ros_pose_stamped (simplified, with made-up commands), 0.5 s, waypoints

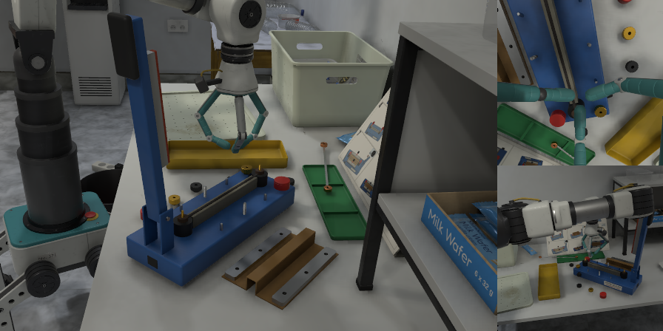R 265 -636 826, 0 0 -100, 33 95 0, 15, tips 0 -14 168, 12 7 168, -12 7 168. Base. Camera -184 -1440 1282, 46 76 -45, 87 -50 4
pose: {position: {x: 0.2653, y: -0.6364, z: 0.8259}, orientation: {x: -0.165, y: -0.986, z: 0.001, w: 0.002}}
gripper: {position: 0.0152}
thumb: {thumb_x: 0.0000, thumb_y: -0.0139, thumb_z: 0.1677}
index: {index_x: 0.0121, index_y: 0.0069, index_z: 0.1677}
middle: {middle_x: -0.0123, middle_y: 0.0070, middle_z: 0.1679}
base: {forward: 0.0000, left: 0.0000, turn_left: 0.000}

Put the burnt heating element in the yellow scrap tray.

pose: {position: {x: 0.2240, y: -0.6726, z: 0.8156}, orientation: {x: 0.133, y: -0.991, z: 0.000, w: 0.002}}
gripper: {position: 0.0095}
thumb: {thumb_x: 0.0000, thumb_y: -0.0113, thumb_z: 0.1677}
index: {index_x: 0.0095, index_y: 0.0059, index_z: 0.1677}
middle: {middle_x: -0.0093, middle_y: 0.0059, middle_z: 0.1679}
base: {forward: 0.0000, left: -0.0001, turn_left: 0.000}
